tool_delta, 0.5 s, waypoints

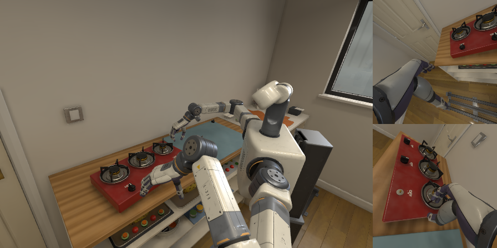R -18 600 1047, -3 100 -5, -94 -4 -35, 36, tips 15 22 125, 23 72 126, 7 72 126, -10 40 66, -21 39 60. L -45 463 450, 0 100 0, 98 0 -22, 96, tips 15 12 123, 21 -106 124, 4 -106 125, -13 -107 122, -28 -104 102. Base. Camera 754, 3 42 91, 100 -6 0

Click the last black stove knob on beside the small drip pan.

R350368489501500543501t500500500i500500500m500500500r500500500l500500500 L500500500500500500500 B500500500
